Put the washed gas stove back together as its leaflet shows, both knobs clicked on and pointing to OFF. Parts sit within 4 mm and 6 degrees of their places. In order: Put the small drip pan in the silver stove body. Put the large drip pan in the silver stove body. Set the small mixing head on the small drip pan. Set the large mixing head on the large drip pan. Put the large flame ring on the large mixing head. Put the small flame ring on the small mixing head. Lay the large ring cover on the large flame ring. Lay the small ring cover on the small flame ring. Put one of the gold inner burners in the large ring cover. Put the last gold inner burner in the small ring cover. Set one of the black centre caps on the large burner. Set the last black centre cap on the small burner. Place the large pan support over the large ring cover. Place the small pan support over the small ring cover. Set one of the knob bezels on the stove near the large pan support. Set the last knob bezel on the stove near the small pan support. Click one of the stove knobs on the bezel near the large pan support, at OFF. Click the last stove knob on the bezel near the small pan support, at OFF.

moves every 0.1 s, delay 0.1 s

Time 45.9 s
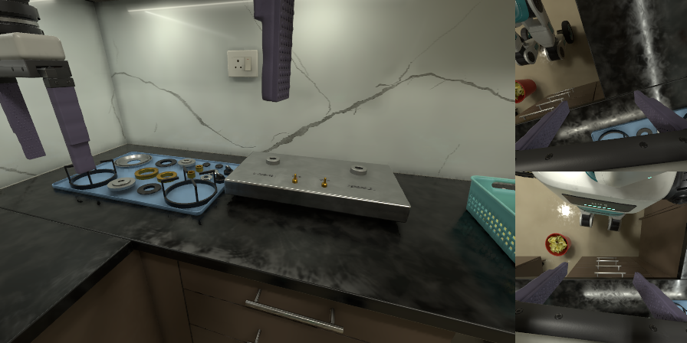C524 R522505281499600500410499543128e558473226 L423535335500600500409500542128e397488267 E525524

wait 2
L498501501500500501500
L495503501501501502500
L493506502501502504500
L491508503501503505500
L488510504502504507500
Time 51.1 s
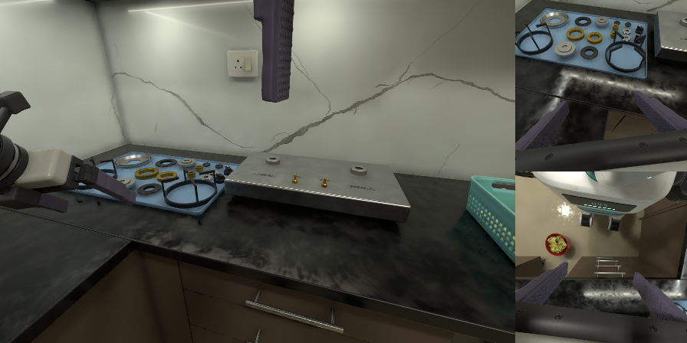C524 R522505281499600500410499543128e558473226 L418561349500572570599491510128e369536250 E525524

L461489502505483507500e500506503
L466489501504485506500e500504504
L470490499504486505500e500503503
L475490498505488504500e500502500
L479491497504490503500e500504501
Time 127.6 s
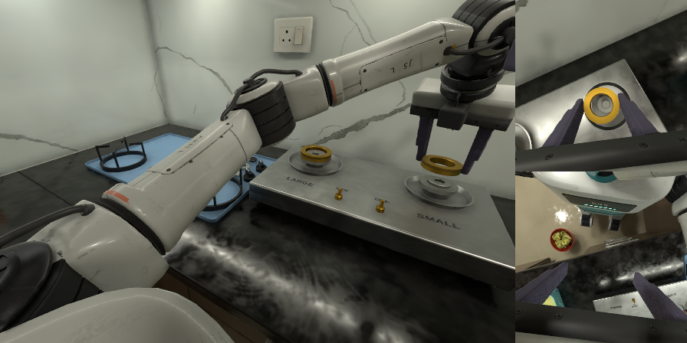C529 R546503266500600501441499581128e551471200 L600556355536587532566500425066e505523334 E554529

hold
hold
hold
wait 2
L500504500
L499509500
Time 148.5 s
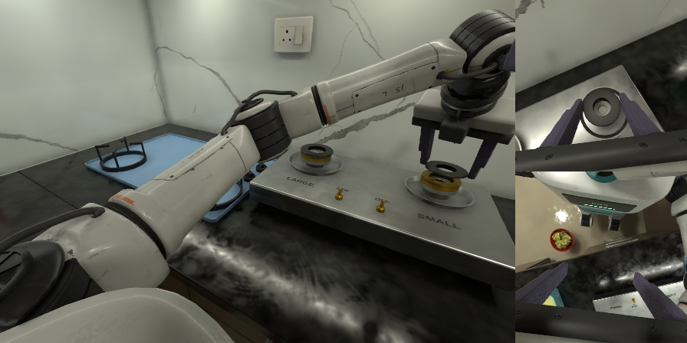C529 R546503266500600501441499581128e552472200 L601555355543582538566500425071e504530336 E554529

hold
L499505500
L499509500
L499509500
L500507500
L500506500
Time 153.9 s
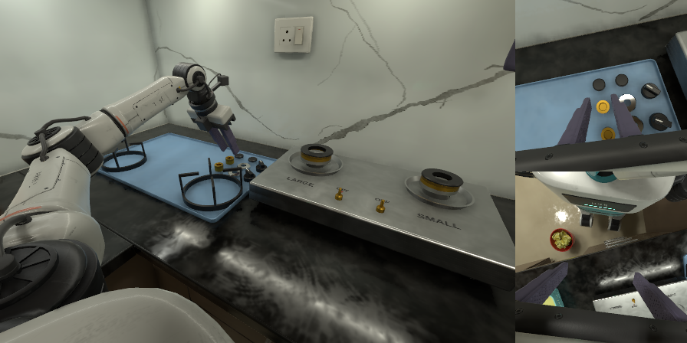C529 R546503266500600501441499581128e552472200 L481577423527588540583500444039e422541337 E554529

L500512500
L500507499
L500504499
hold
hold
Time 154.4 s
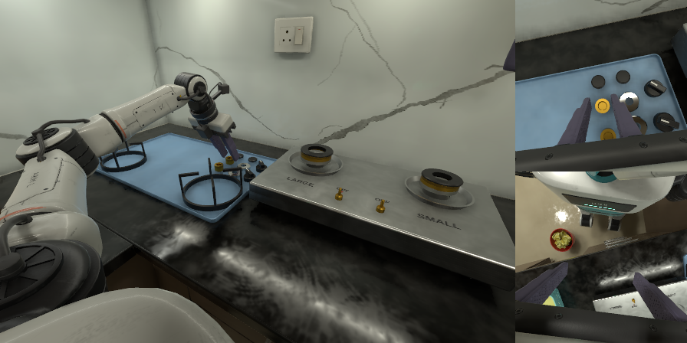C529 R546503266500600501441499581128e552472200 L481581423527588540583500444039e421541336 E554529

L500499500500500500461
hold
hold
hold
hold
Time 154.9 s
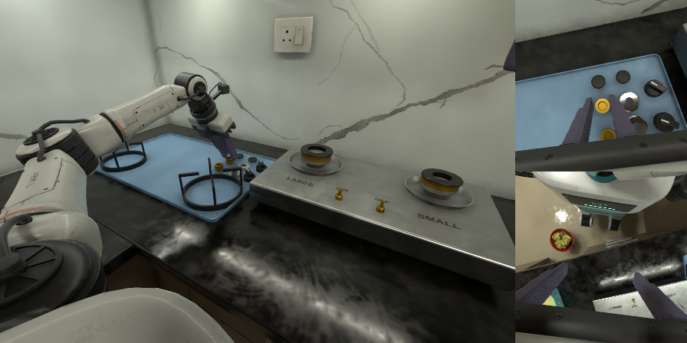C529 R546503266500600501441499581128e552472200 L481581423527588540583500444027e421541336 E554529

hold
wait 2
L501487500
L504473499
L512465493
L521463489
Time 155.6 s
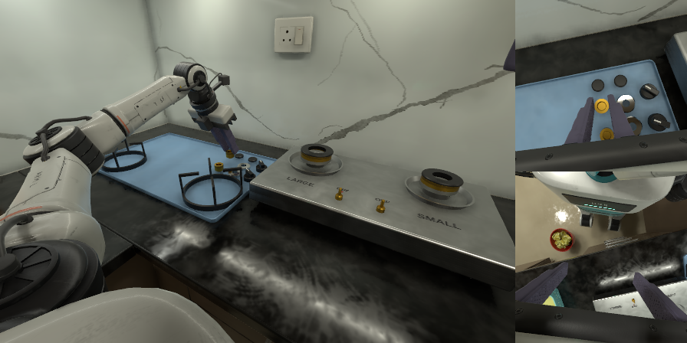C529 R546503266500600500441499581128e552472200 L483571421527588540583500444027e424541338 E554529

L530468485e519495510
L536474481e519493509
Re500502501 L539479479e519493509
L540483479
L541484479
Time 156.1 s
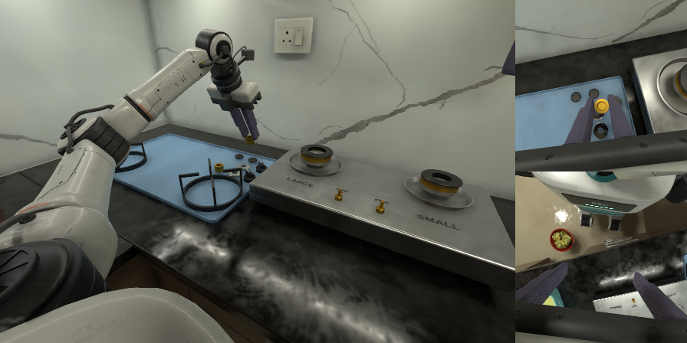C529 R546503266500600500441499581128e552472200 L503557411527588540583500444027e435538344 E554529

L542484478
L541484478
L541485479
L541485479
L541485479
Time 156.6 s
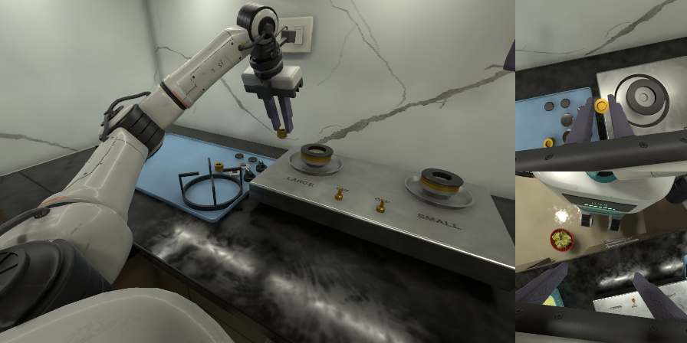C529 R546503266500600500441499581128e552472200 L525549399527588540583500444027e452533348 E554529

L541489478
L538495480
L528507486
L516517491
L507514496
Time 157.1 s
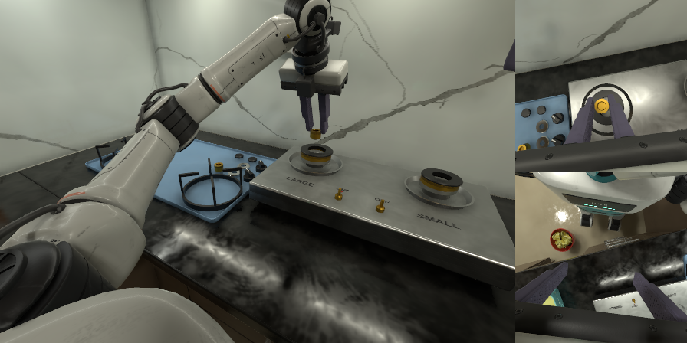C529 R546503266500600501441499581128e552472200 L542550390527588540583500444027e464532348 E554529

hold
L500500500
hold
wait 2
L499509500
L499518500
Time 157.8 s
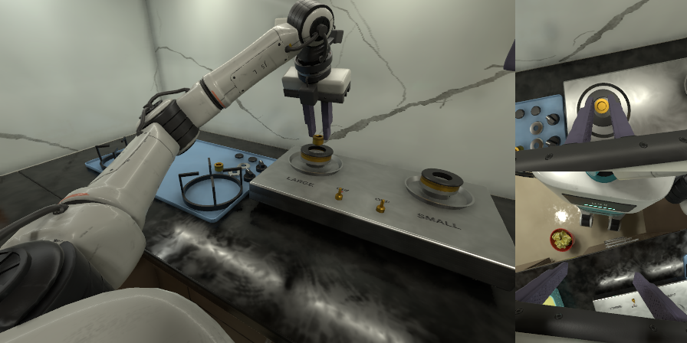C529 R546503266500600501441499581128e552472200 L543551390527588540583500444027e463533348 E554529

L499517500
L500510499
L500506499
L500505500
hold
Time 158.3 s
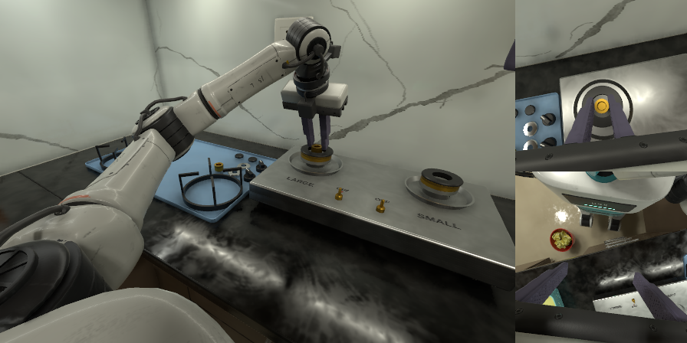C529 R546503266500600501441499581128e552472200 L543558390527587540583500444027e461536349 E554529

hold
L500499500
L500498500500500500513
hold
hold
hold
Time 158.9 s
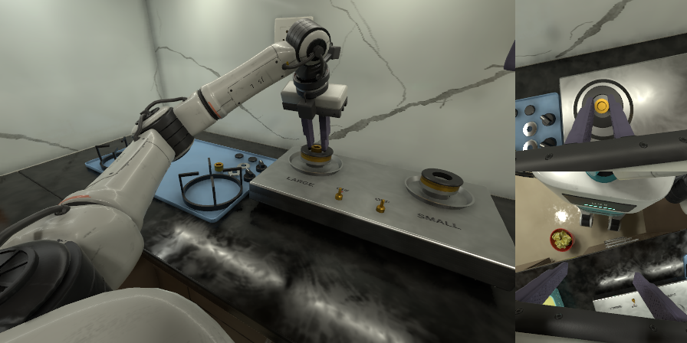C529 R546503266500600501441499581128e552472200 L543558390527587540583500444027e461536349 E554529

hold
hold
hold
hold
L494487502500498500500
L486477504500496500500e499489499
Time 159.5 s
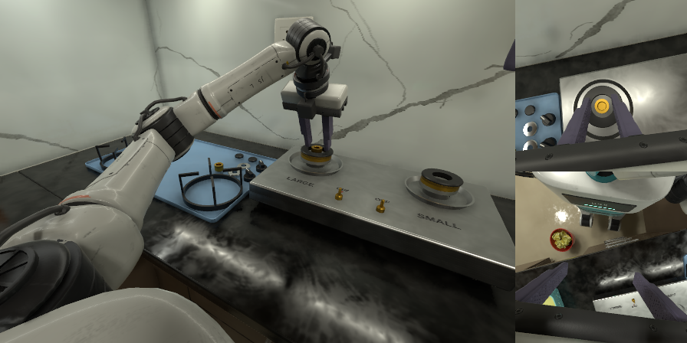C529 R546503266500600500441499581128e552472200 L542556391526587541584500445040e461535349 E554529

L471482508500493500500e484492498
L456496514500489500500
L449505516500488500500
L448509516500488500500
L449509515500487500500
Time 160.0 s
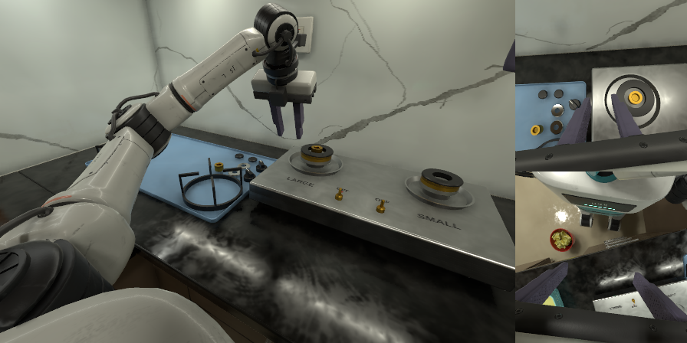C529 R546503266499600501441499581128e552472200 L519553397519587545592500462040e446535347 E554529

L449509515500487501500
L448510516499488501500
L448510516499488500500
L449511515500487500500
L451514515500488500500
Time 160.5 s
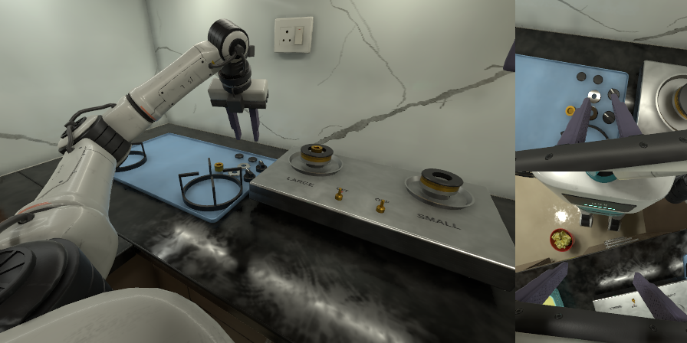C529 R546503266499600501441499581128e552472200 L491559406508587548599500485040e430539341 E554529

L455521513500489501500
L461528511500490501500
L474532508500492500500
L487530504500495500500
L496518501
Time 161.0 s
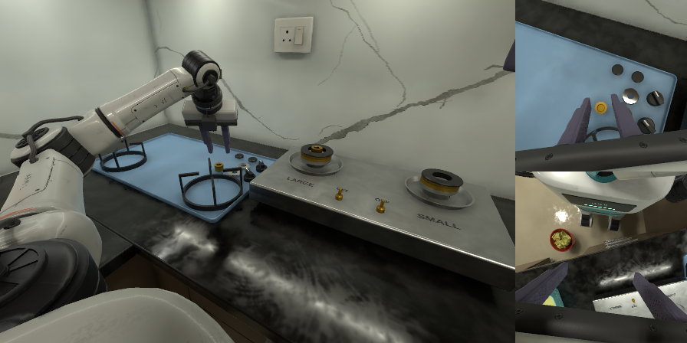C529 R546503266500600501441499581128e552472200 L473574411499588548600500501040e419541335 E554529

L499506500
hold
hold
L500502500
L499505499
L499511499
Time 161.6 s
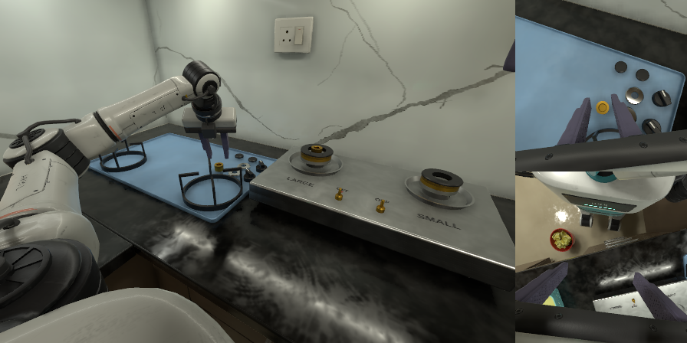C529 R546503266500600501441499581128e552472200 L473576411499588548600500501040e417541334 E554529

L500515500
L500512500
L500507500
hold
hold
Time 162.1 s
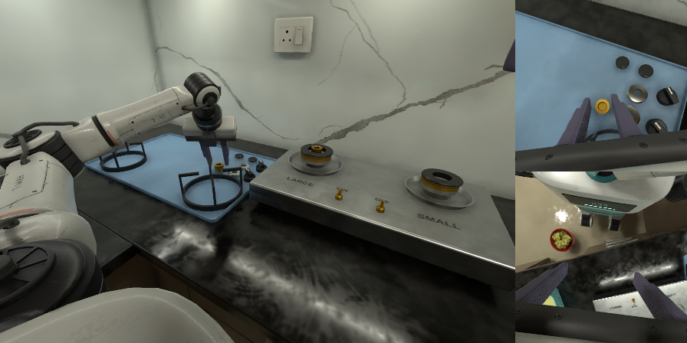C529 R546503266500600501441499581128e552472200 L473581411499588548600500502040e416541333 E554529

L500500500500500500460
hold
hold
hold
hold
hold
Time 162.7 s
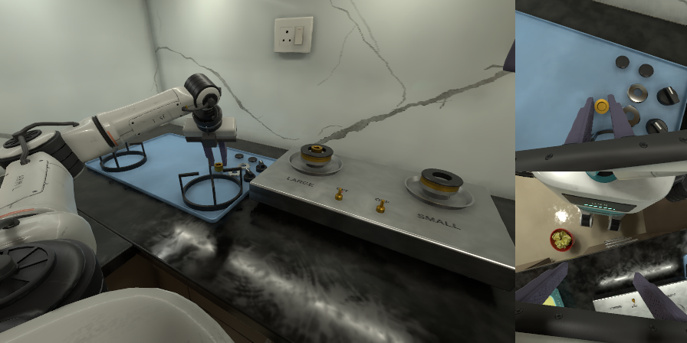C529 R546503266500600501441499581128e552472200 L473581411499588548600500502027e416541333 E554529

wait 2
L500485500
L502470499500502500500
L508459497500504500500
L513454495500506500500
L521455491500508500500
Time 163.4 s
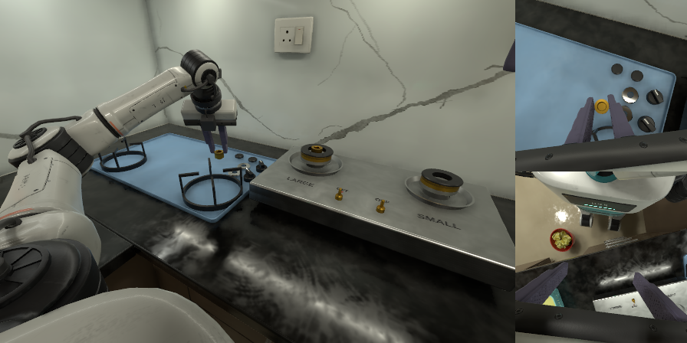C529 R546503266500600500441499581128e552472200 L476565410502588548600500496027e421540337 E554529

L528459488500510500500
L535466486501511500500e525492512
L541472483501512500500e525489511
L545478481500513500500
L546484480500513500500
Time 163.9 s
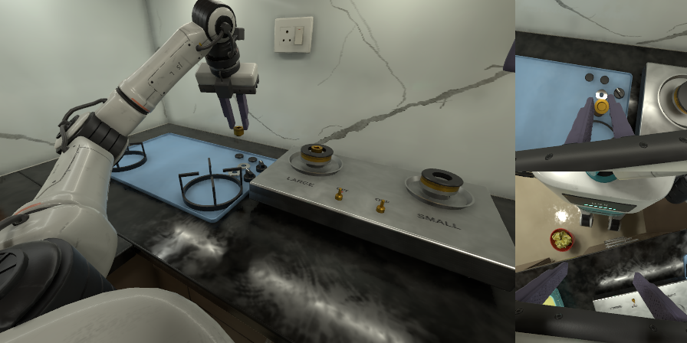C529 R546503266500600500441499581128e552472200 L496547401513587547597500474027e435536344 E554529

L547489480500513500500
L548491479500513500500
L549494479500513500500
L549497479500514500500
L549499479500514499500
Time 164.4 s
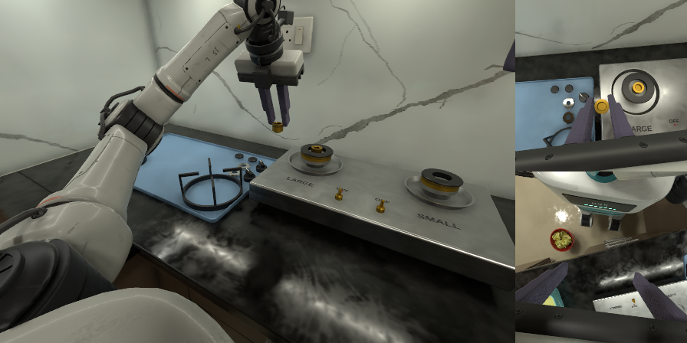C529 R546503266500600500441499581128e552472200 L522543390523587543587501451027e451532347 E554529

L549500479500513499500
L549500478500513500500
L549500478500514500500e529494500
L548500479500514499500e529493499
L548500479500514499500e529494497
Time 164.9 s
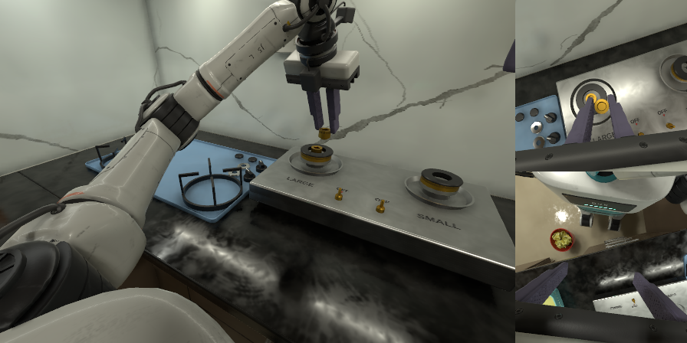C529 R546503266500600501441499581128e552472200 L549543378533588535572500430027e467530348 E554529

L549501478500514499500
L549500478500513499500
L548500478500513500500
L548501478500513500500
L548500479500513499500
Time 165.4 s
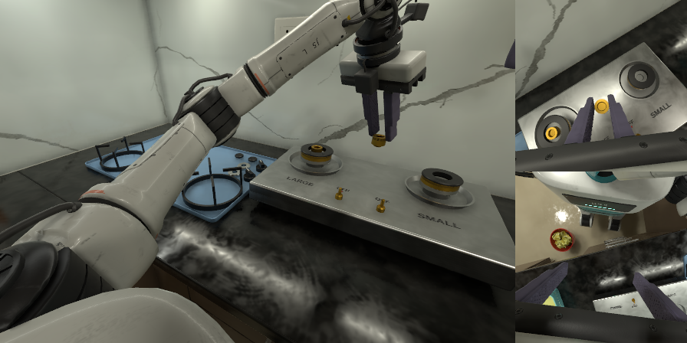C529 R546502266500600501441499581128e552472200 L576543366541588524551500414027e487526343 E554529

L548501479501514499500
L547503479501513499500
L544507480501512499500
L532515485500509499500
L519521492500506499500
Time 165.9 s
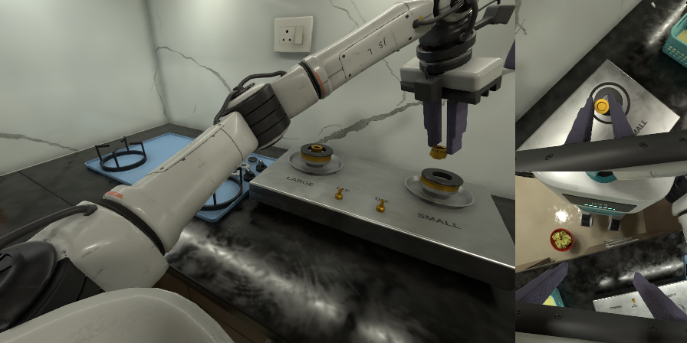C529 R546502266500600501441499581128e551472200 L600547355546588515531500405027e504525335 E554529

L508515498
hold
L499499500500500500500
hold
L500502500
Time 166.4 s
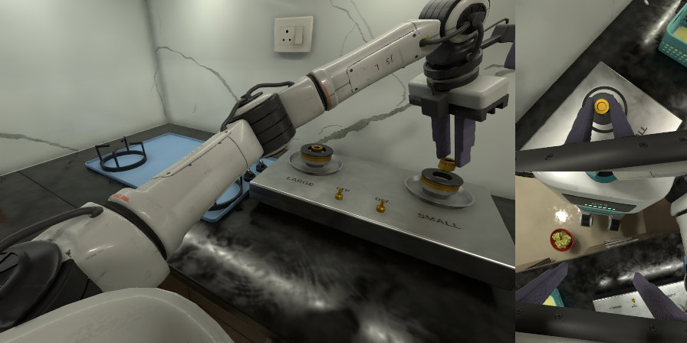C529 R546502266500600501441499581128e552472200 L602551354547587514528500404027e505527335 E554529

L499510500
L499517500
L499515500
L499510500
L500506500
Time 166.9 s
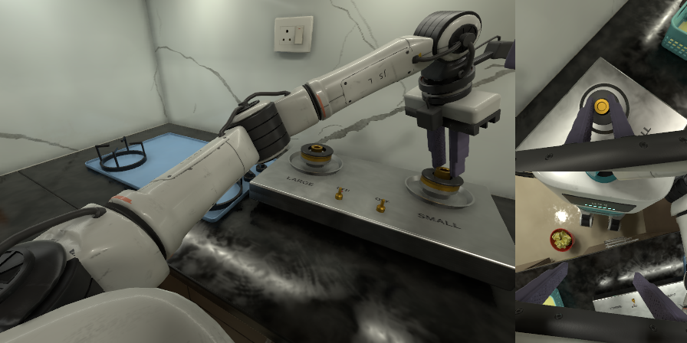C529 R546502266500600501441499581128e552472200 L601557354547587514528500404027e503531337 E554529

L500506500
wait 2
L500500500
L500499500500500500513
L500498500
hold
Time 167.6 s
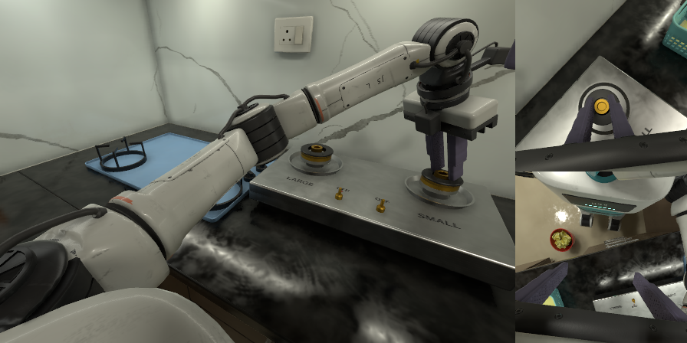C529 R546502266500600501441499581128e552472200 L601558354547587514528500404030e502532337 E554529

hold
hold
hold
L498488505500499500500
L494477512500498500500
L486480526500496500503
